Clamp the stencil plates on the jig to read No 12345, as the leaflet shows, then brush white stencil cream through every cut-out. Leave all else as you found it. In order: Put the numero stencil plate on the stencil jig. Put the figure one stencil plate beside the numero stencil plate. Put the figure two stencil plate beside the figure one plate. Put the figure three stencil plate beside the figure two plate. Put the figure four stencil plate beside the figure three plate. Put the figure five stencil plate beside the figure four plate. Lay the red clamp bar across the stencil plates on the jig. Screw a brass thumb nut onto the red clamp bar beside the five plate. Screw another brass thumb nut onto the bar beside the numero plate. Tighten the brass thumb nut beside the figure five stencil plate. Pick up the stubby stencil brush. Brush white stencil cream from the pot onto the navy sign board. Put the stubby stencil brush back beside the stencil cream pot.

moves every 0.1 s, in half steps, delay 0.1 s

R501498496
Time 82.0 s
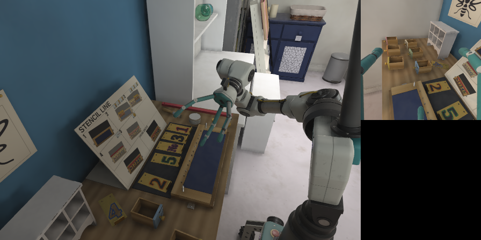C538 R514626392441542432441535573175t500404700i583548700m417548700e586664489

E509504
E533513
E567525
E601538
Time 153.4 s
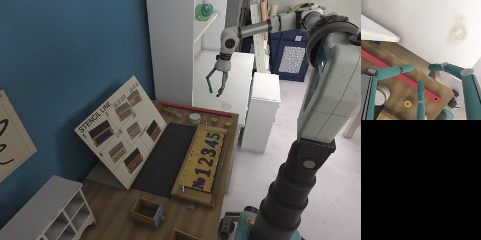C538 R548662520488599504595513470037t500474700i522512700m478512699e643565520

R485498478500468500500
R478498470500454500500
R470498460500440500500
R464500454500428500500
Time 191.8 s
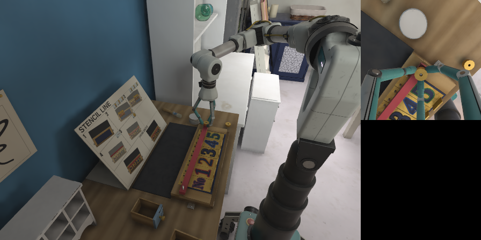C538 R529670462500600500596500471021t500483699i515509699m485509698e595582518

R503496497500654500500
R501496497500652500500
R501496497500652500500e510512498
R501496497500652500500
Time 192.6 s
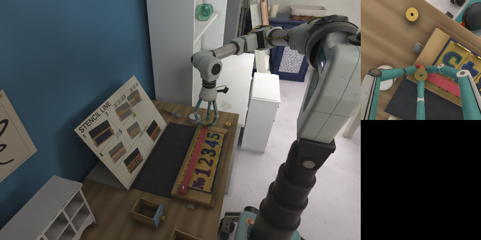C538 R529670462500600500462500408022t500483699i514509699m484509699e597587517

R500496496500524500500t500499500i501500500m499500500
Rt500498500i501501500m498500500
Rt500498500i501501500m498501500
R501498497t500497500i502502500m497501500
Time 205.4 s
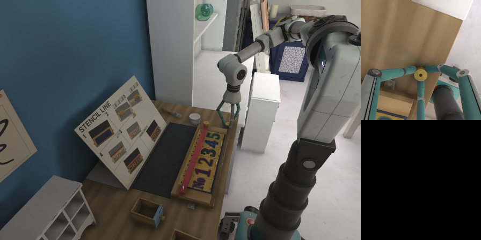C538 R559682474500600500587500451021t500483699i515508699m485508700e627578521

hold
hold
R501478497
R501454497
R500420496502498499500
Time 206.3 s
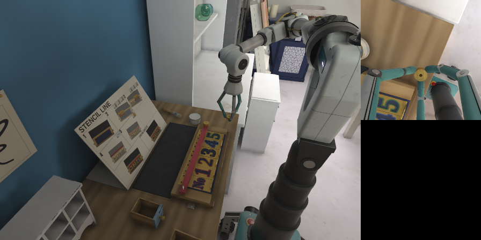C538 R559668473500600500588500453021t500483699i515508699m485508700e629573521

R454472417499404498500
R446490399499382498500
R440496390500370500500
R438498384500362500500
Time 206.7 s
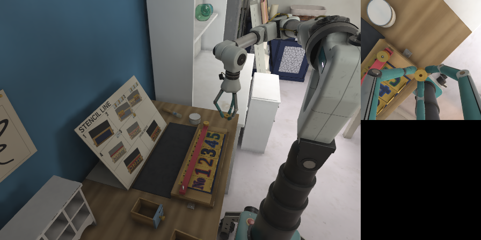C538 R552661462501600500600499498021t500483699i514508699m485508700e615576522

R435498381500360500500e349528466
R435498381500358500500e347518456
R435498381500358500500
R438498382500358500500
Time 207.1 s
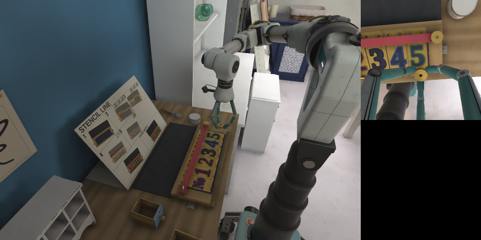C538 R542662444501600500573499568021t500483699i514508699m485508700e589582517

R438498382500358500500
R438498382498360501500m520490492
R435496381498360501500
R438498382498358501500
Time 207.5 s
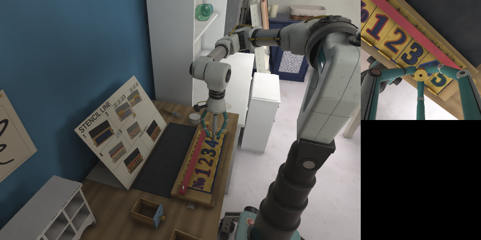C538 R531662425501600501502499600021t500483699i514508699m485508700e565583505

R438498382498358501500
R438498382498358501500
R438498382500358500500
R436498383500358500500
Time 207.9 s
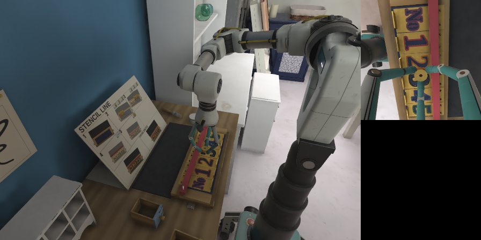C538 R521662406501600501431500572021t500483699i514508699m485509700e547582490

R438498384500360500500
R440498390498368501500i482493493
R446498399498378501500
R452498411498392501500
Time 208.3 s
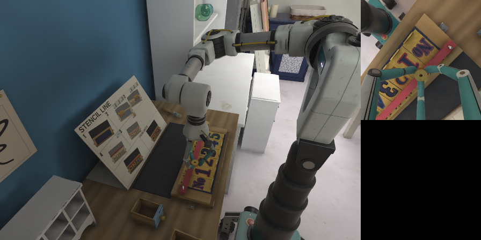C538 R510662388501600501400501503021t500483699i514509699m485509700e534579472

R458498422498406501500
R468502437498424501500
R475506450498440501500
R484516468501460502500
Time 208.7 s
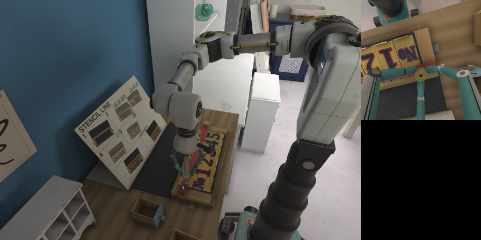C538 R503662375501600501413501450021t500483698i514509699m485509700e527577459

R491522482501478502500
R497520491
hold
hold
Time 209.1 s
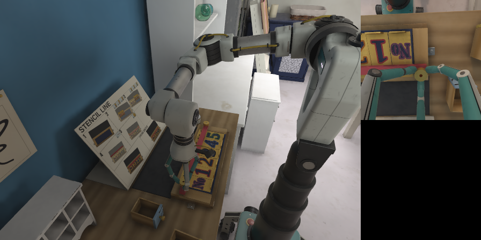C538 R501665371500600501424501435021t500483698i514509699m485509700e526578455

hold
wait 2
R502500499
R502502499
R501504497
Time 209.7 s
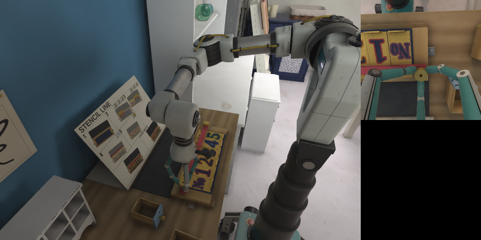C538 R501666371500600501424500435021t500483698i514509699m485509700e526579454

R501506497
R501508497
R501510497
R501512497
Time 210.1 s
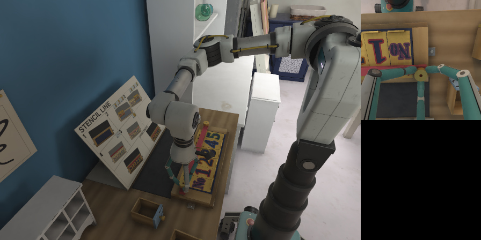C538 R501667371500600501424500435021t500483698i514509699m485509700e526579454

R501498497t499511497i483492494m521491492
hold
hold
hold
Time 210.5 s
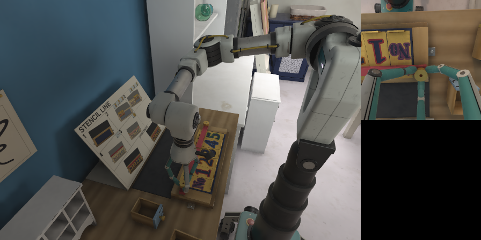C538 R501667371500600501424500435021t500483699i514509699m485509699e526579454

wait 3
R501498497
R502496499
R500496500500498500500
hold
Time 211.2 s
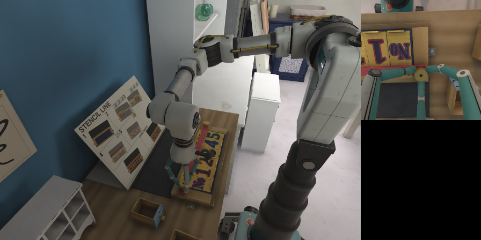C538 R501667371500600501424500435021t500484699i515509699m485509699e526579454

R497498499t499510497i481493494m520489492
R499500498
R499504498
R501506497
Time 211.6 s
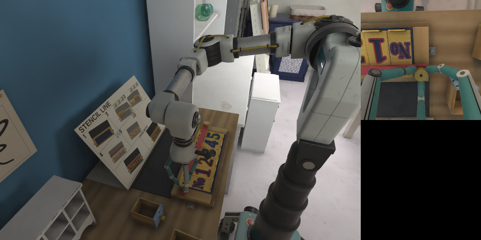C538 R500667371500600501424500435021t500483699i515509699m485509699e526579455

R501510497
R501510497
R501510497
R501510497
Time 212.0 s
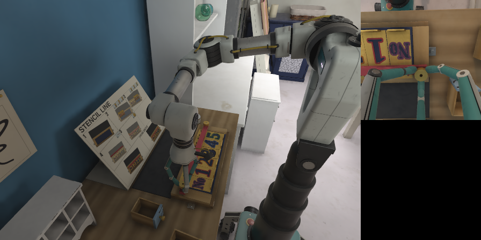C538 R500668371500600500424500435021t500483699i515509699m485509699e527580455

R501508497
R501506497
hold
hold
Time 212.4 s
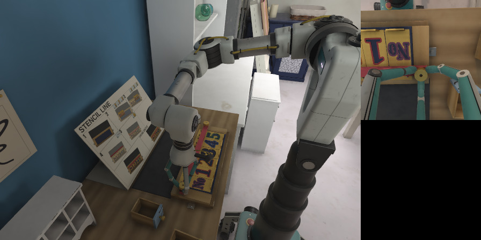C538 R500670371500600500424500435021t500483699i514509699m485509699e527581454

R501502497500548500500
R501502497500594500500
R499502498500634500500
R499500498500648500500
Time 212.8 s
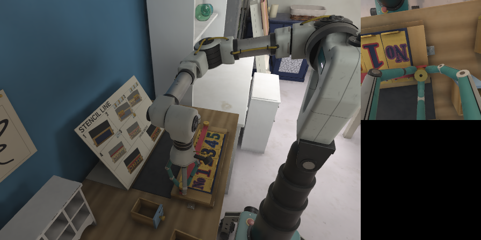C538 R500670371500600500413500450021t500483699i514509699m485509699e527581454

R499500498500652500500
R499502498500654500500
R499502498500654500500e511534502
R499502498500654500500
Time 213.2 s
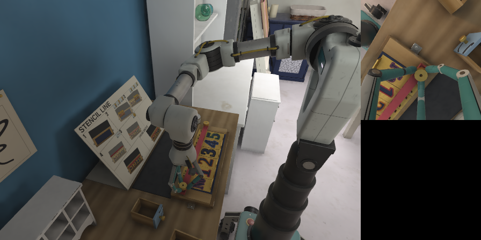C538 R500670371500600500404500530021t500483699i515509699m485509699e528585455

R502502499501652502500
R502500499501652502500
R502500499503652501500
R502500499500654500500
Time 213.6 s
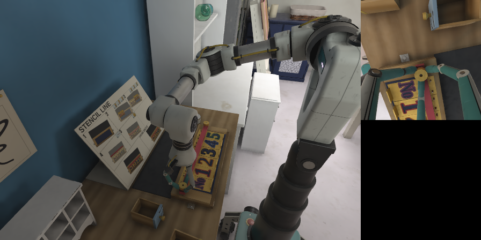C538 R500670371500600500459500591021t500483699i515509699m486509699e529590455

R501502497500654500500e514542497
R501502497500654500500i480495494m519488492
R501502497500652500500
R501500497500652500500
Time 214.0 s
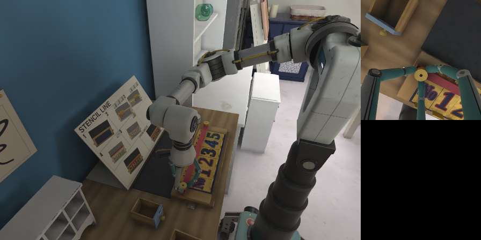C538 R500670371500600500541500591021t500483699i515508699m486509699e531596454

R501500497501652502500
R503500497503652501500e519546489
R503502497502652499500
R503502497500652500500
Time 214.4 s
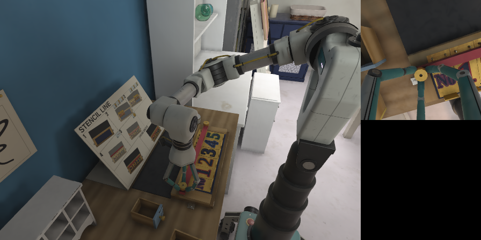C538 R500670371500600500596500530021t500483699i515509700m485509699e534602453

R501502497500654500500
R501500497501654502500e516530490
R501500497501652502500e510520492
R501500497501652502500e501504497
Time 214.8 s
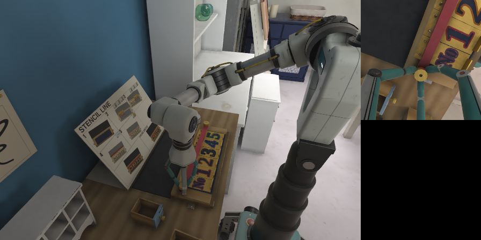C538 R500670371500600500585500448021t500483699i514509699m485509699e537609451

R501502497500652500500
R501502497500646500500t500507498i486496496m515492495
R500502496500606500500t500502499i495498498m505497498
Rt500499500i501500500m499500500
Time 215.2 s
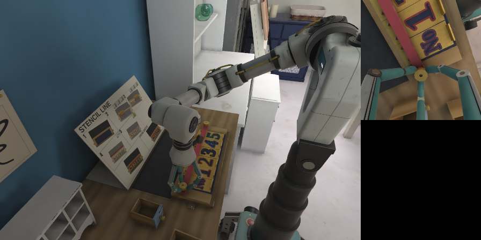C538 R500670371500600500518500402021t500483699i515509700m485509699e538611451

Rt500499500i501501500
Rt500499500i501502500m498501500
R499500498500502500500t500498500i501502500m498501500
Rt500496500i503502500m497502500
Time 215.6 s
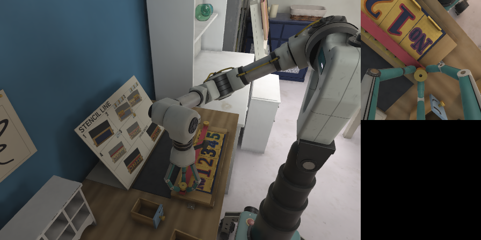C538 R500670371500600500493500400026t500481699i517510700m483510699e540613450

Ri503502500m497502500
Ri503501500
hold
R501498497500492500500t500499501
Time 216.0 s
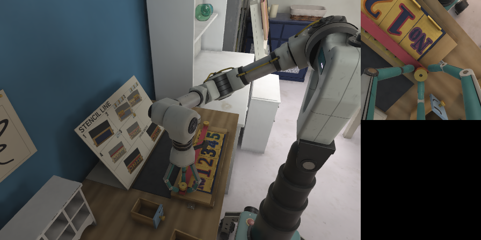C538 R500671371500600500492500400034t500477699i520512700m480512699e540613450

R501498497500452500500
R501498497500408500500
R501498497502372499500
R502496499502356499500
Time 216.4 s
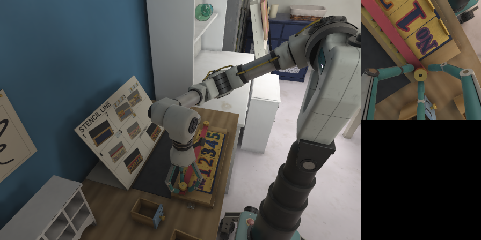C538 R500671371500600500521500402035t500476700i521512700m480512699e539612450

R501496497500350500500
R501498497500348500500
R501498497499348498500
R501498497499348498500
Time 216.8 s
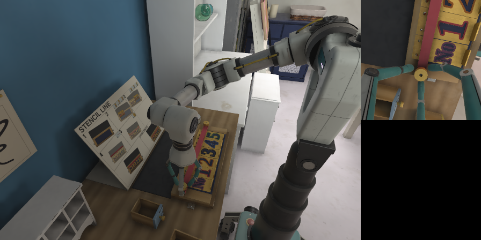C538 R500670371500600501586500449035t500476700i521512700m480512699e535604453

R501496497499348498500
R501498497500348500500
R502498499500348500500
R501498497500348500500
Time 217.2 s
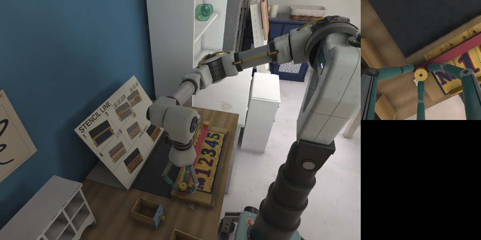C538 R500670371500600501595500531035t500476700i521512700m480512699e532596454

R501498497499348498500
R501498497499348498500
R499498498499348498500
R502498499500348500500
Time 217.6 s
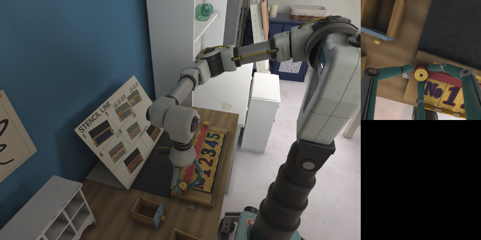C538 R500670371500600501540499592035t500476700i521512700m480512699e529590454

R499496498500348500500e494476502
R502498499500348500500
R501496497499348498500
R501498497499348498500
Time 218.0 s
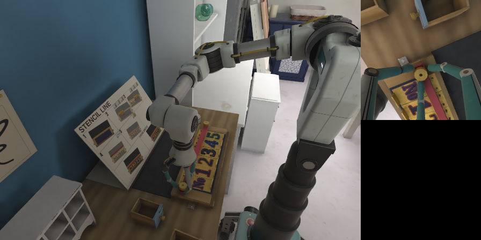C538 R500670371500600501458499591035t500476700i521512700m480512699e528586455

R501498497499346498500
R499498498500346500500
R502498499500348500500
R501496497500348500500t500503500i497499500m502498500
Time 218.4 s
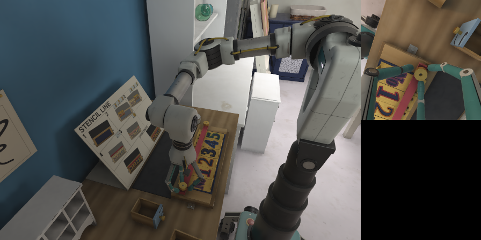C538 R500670371500600500404500528035t500476700i521512700m480512699e527582454

R501496497500348500500t500506500i495497500m504497500
R501498497500356500500
R501498497500394500500t500506500i495497500m504498500
R501498497502440499500t500506500i495497500m505498500
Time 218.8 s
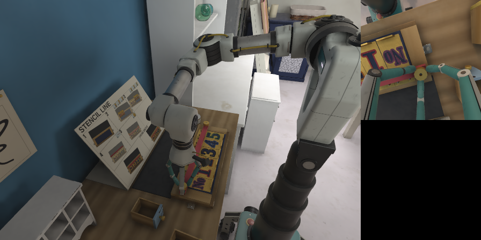C538 R500669371500600500414500449025t500481700i516510700m483509700e526578454

Rt500501500i500499500m505498500
Rt500506497i494494497m506497497
Rt500511496i487491495m512493495
Rt500512496i487491495
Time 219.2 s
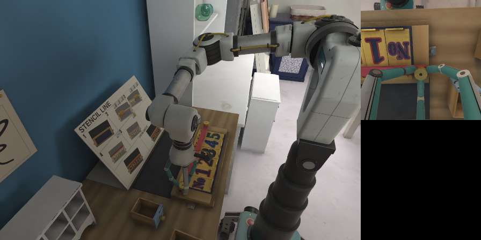C538 R500669371500600501424500435023t500482700i515510700m485509699e526577454

R501498497500526500500
R501498497500570500500
R501498497500612500500e506522504
R501498497500638500500
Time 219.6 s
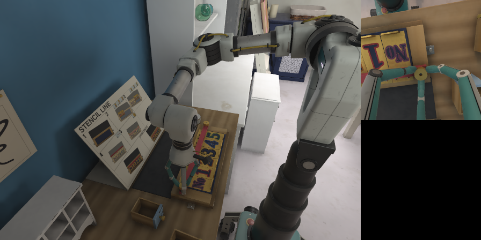C538 R500670371500600501413500451022t500483699i515509700m485509699e526577454

R501498497501648502500
R501498497501652502500
R501498497501652502500t500510497m510491496
R501498497500652500500t500511497i486491495m511490496
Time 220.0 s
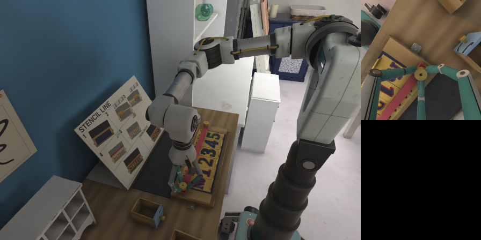C538 R500670371500600501405500530022t500483699i515509700m485509699e527581454

R501498497500652500500
R501498497500654500500t500510497i488492495m511491496
R501498497501654502500t500511497i487491495
R501498497501654502500t500512496i485490494m513490494
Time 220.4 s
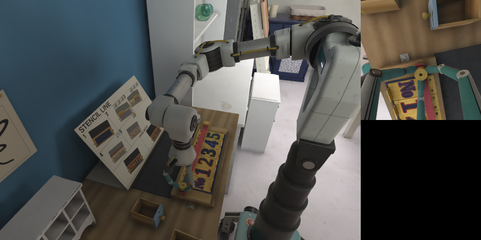C538 R500670371501600500459500591022t500483699i515509700m485509699e528585455

R501498497501652502500t500514495i483489493m515489493e511534500
R501498497500652500500i482489493m516488493
R501498497500652500500
R501498497500652500500m515488494
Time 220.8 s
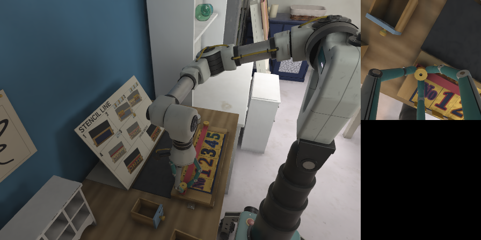C538 R500670371500600500541500591021t500483699i514509700m485509699e529589455

R501498497503652501500
R501498497503652501500
R501498497503652501500
R501498497500652500500
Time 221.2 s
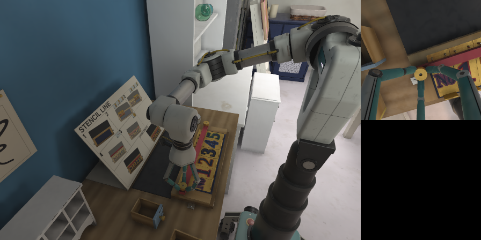C538 R500670371500600500595500530021t500483699i514509700m485509699e531595454

R501498497500654500500
R501498497500654500500e519546493
R501498497501654502500t500513496i485490493m513488494
R501498497501652502500t500514496i483489493m515487494
